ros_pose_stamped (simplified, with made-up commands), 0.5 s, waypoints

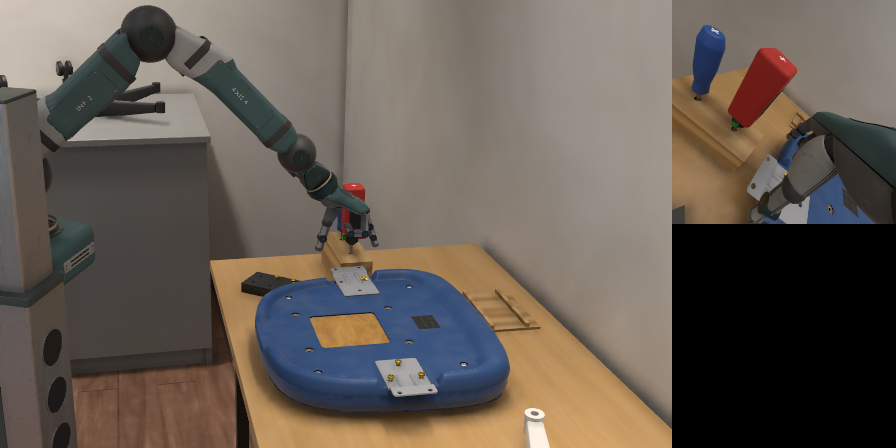R 382 -537 128, 4 2 -100, 44 -90 0, 72, tips 15 -13 123, 15 106 124, 7 43 74. Base. Camera -1284 -861 787, 92 19 -34, 21 -98 3
pose: {position: {x: 0.3823, y: -0.5373, z: 0.1278}, orientation: {x: -0.974, y: -0.226, z: -0.021, w: 0.003}}
gripper: {position: 0.0722}
thumb: {thumb_x: 0.0151, thumb_y: -0.0126, thumb_z: 0.1227}
index: {index_x: 0.0152, index_y: 0.1059, index_z: 0.1235}
middle: {middle_x: 0.0066, middle_y: 0.0434, middle_z: 0.0738}
base: {forward: 0.0000, left: 0.0000, turn_left: 0.000}

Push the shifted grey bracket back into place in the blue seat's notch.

pose: {position: {x: 0.3843, y: -0.5369, z: 0.0938}, orientation: {x: -0.974, y: -0.226, z: -0.022, w: 0.003}}
gripper: {position: 0.0600}
thumb: {thumb_x: 0.0151, thumb_y: -0.0058, thumb_z: 0.1251}
index: {index_x: 0.0152, index_y: 0.0980, index_z: 0.1261}
middle: {middle_x: 0.0056, middle_y: 0.0434, middle_z: 0.0738}
base: {forward: 0.0000, left: 0.0000, turn_left: -0.001}
